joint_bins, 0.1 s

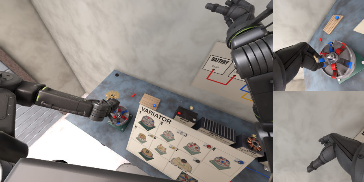R joints 50 41 -24 135 5 -74 139, 541 -182 588, 77 61 17, 61 -79 4, 81, tips 13 -10 103, 18 89 104, 3 90 105, -11 90 102, -24 88 86. L joints 84 52 -126 129 14 -63 81, 419 174 107, 9 19 -98, -93 38 -1, 4, tips 13 -27 104, 13 -50 105, 5 -38 53, -8 -36 47, -18 -34 43. Torso joints 859. Base. Camera 129 9 673, 62 8 -78, 12 -99 0

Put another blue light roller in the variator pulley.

128 128 128 128 128 128 128 255 128 128 128 128 128 128 128 128 128 128 128 128 128 128 128 123 128 130 125 126 129 127 0 128 128 128 128 128 128 128 128 128 128 128 128 128 128 128 127 128 128 128
